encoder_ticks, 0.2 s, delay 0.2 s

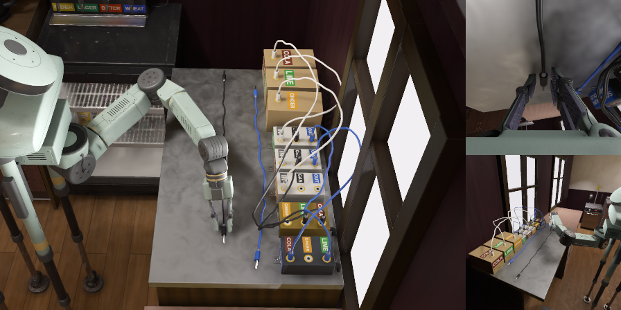R joints -51 105 80 112 66 64 -149, 701 -172 24, 14 -49 -86, 99 0 15, 26. Torso joints 607. Base. Camera 693 -1164 1433, 2 67 -74, 100 0 3
1464,3242,2960,3317,2794,2774,358,26,607,0,0,2048

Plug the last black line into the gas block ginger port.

1464,3241,2960,3317,2794,2774,358,0,607,0,0,2048
